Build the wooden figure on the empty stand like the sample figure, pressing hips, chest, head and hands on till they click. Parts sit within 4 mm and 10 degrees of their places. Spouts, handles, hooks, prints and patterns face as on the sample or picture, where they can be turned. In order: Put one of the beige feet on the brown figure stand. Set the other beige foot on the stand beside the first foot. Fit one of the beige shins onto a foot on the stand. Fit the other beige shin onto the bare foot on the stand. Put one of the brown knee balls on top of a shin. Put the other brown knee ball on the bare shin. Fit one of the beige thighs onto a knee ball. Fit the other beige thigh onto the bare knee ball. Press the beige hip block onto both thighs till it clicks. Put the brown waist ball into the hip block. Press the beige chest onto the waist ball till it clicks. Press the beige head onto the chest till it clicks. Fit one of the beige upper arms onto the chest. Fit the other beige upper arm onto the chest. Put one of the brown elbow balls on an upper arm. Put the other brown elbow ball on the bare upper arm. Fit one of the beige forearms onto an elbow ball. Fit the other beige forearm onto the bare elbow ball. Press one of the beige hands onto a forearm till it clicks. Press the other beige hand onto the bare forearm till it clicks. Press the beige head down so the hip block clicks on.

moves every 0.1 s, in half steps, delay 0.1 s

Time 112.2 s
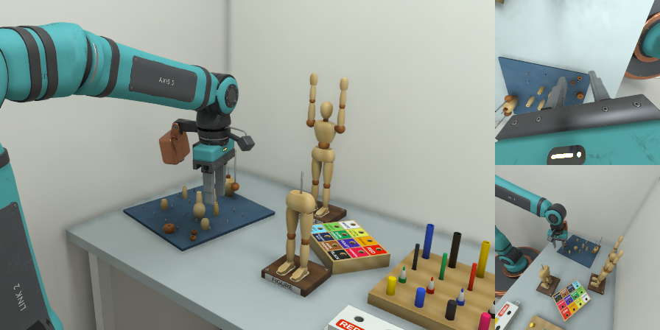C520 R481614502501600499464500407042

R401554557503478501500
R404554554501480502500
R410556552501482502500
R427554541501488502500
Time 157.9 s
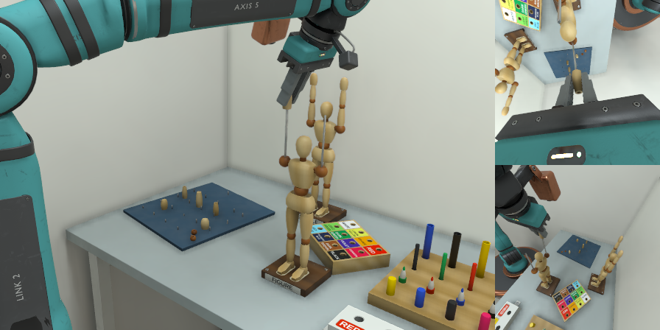C520 R519554482466590528437500423017

R497558499
R497574499
R497580499
R497574499
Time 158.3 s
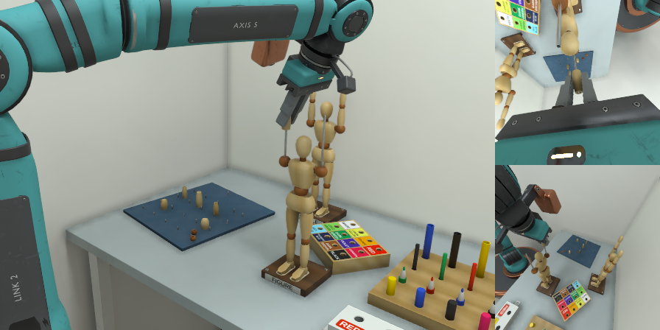C520 R519566482466590528437500423017

R497560499
R497542499
R497526499
R497512499
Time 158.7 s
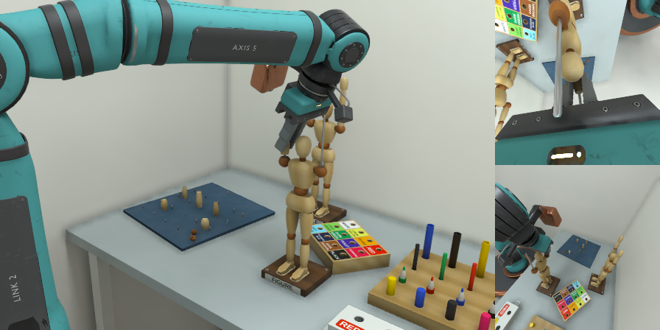C520 R519577482466590528437500423017

hold
hold
R498498501
hold
R498498501500500500513
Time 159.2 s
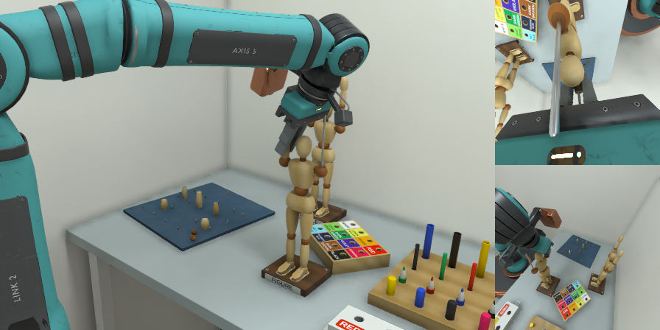C520 R519578482466590528437500423017

R497498499
hold
hold
R497496499
R497482499
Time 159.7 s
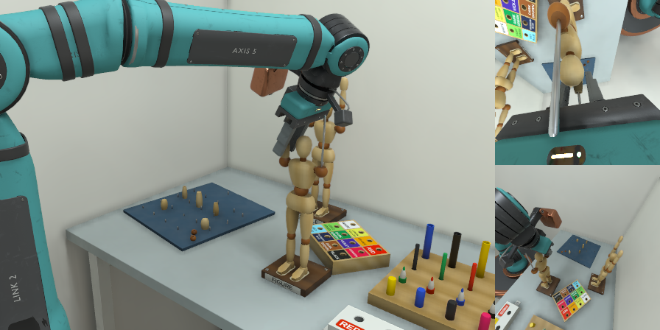C520 R519578482466590528437500423030

R497464499
R497438499
R494424502
R482432510
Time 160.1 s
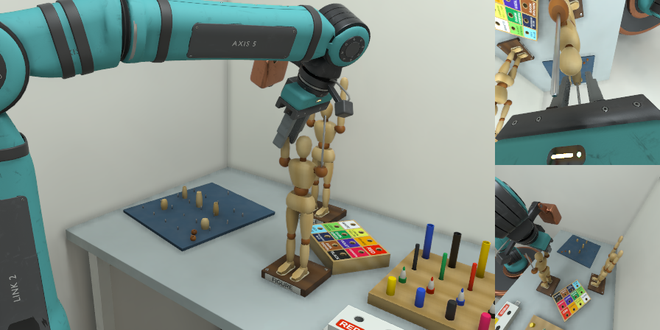C520 R519570482466590528437500423030

R465456522503502501500
R443490536503504501500
R424520549503506503500
R412544557503508503500
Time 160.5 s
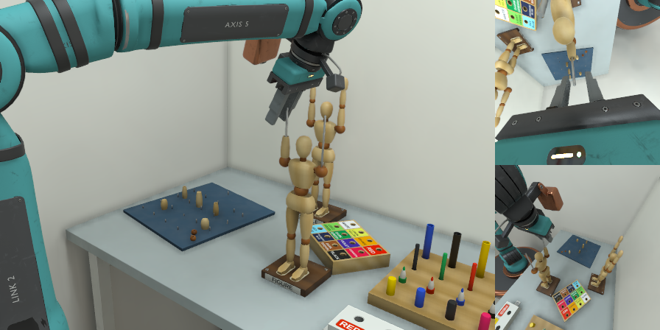C520 R513563486466590529436501423030

R410556560504510505500
R413564561504510505500
R418568564506510504500
R422570569506510504500
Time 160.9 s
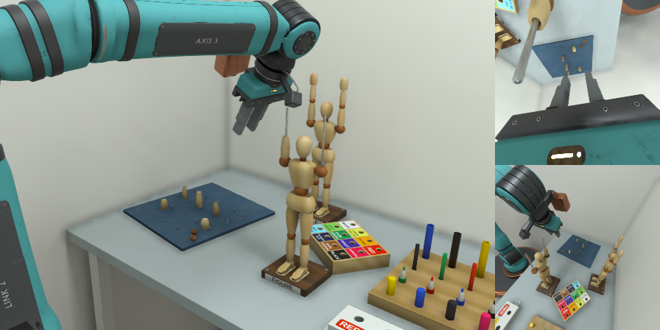C520 R497573497466588532431500427030

R428572573506510504500
R436572579506510504500
R442572583506512504500
R449572587506512504500
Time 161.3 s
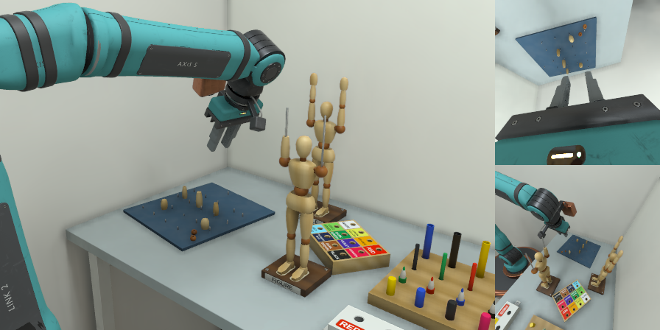C520 R482589513466586537426500432030

R457572591506510504500
R465572596506510504500
R470570599506510504500
R474570599507512502500
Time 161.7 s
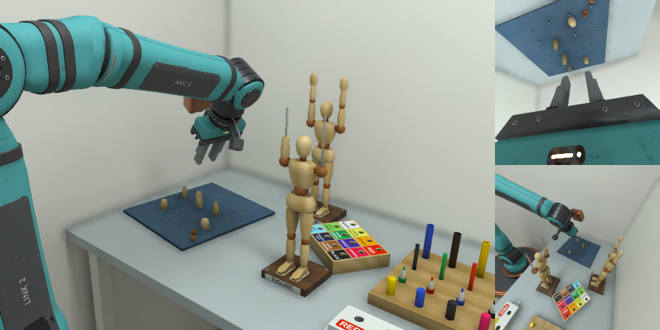C520 R475601528466585541423500437030

R476572599507512502500
R477574594505510503500
R480576585505506503500
R485568562
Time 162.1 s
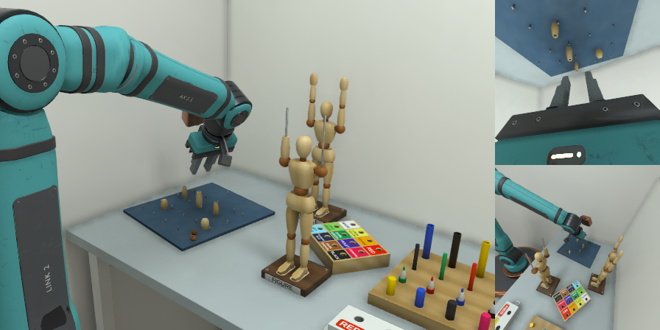C520 R470615547468583546418500442030

R491558537503502501500
R497540516
R499524504
R500512500
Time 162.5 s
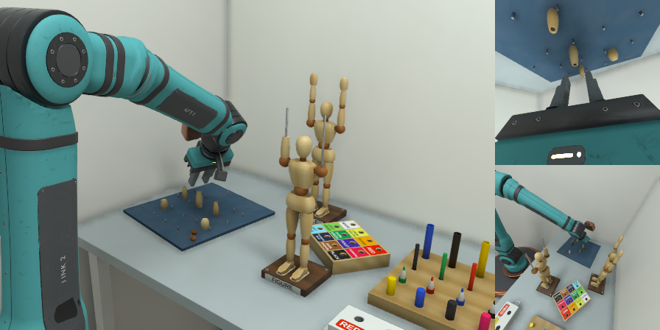C520 R468626556467582547417500444030

hold
hold
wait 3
R501498497
hold
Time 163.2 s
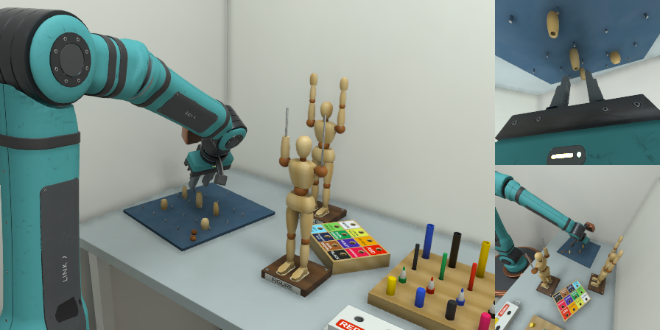C520 R468628556468582548417500444030

hold
hold
R501512496
R500528494
R501546496
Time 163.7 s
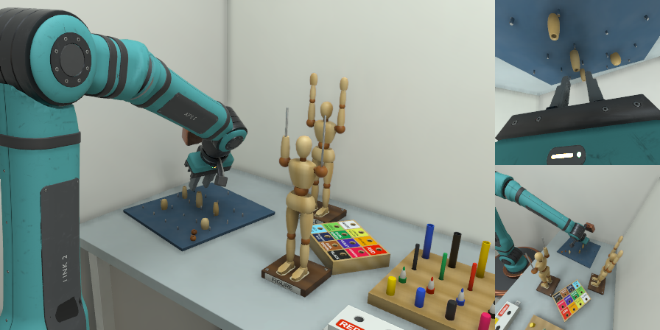C520 R469630556468582548417500444030

R499548498
R499540498
R499524498
R499510498
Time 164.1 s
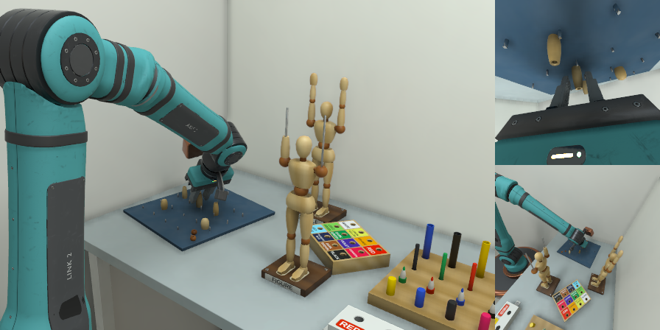C520 R469638556467582548417500444030

R499504498
hold
hold
hold
R499498498500500500470
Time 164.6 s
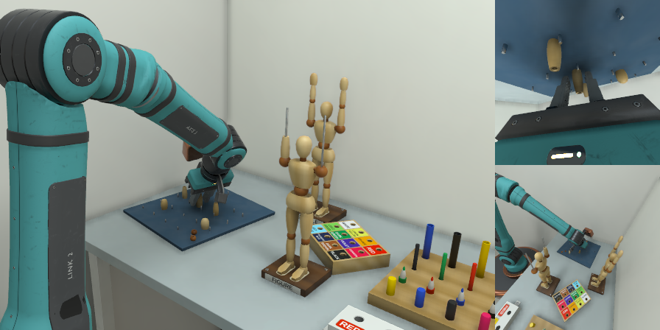C520 R469640556468582548417500444030

hold
hold
hold
R499494498
R499480498
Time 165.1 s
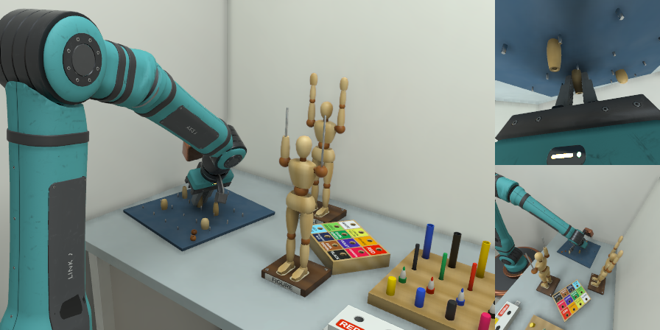C520 R469640556468582548417500444017

R501462497
R511436490
R523414482
R540402469
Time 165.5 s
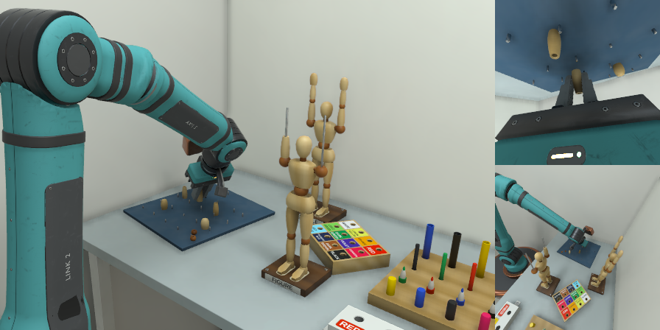C520 R469634556468582548417500444017

R556400460
R568408452
R573412448
R576418445
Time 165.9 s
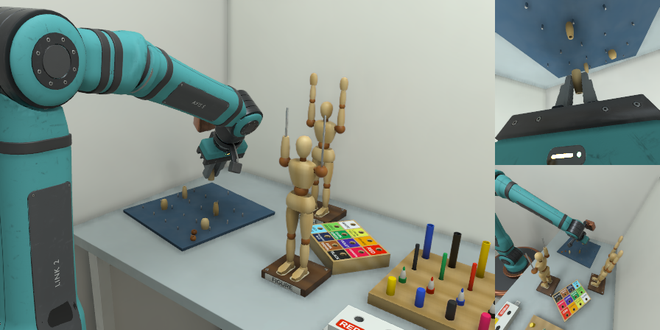C520 R479616549467582548417500444017

R578420442
R579420441
R577422440499498498500
R576424436
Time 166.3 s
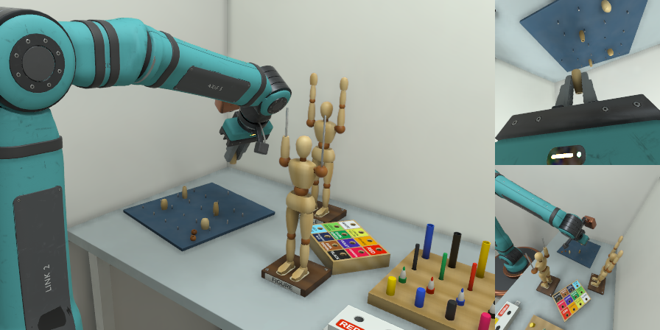C520 R493600538467582548417500444017

R572424433
R567422429
R564422426
R558422423
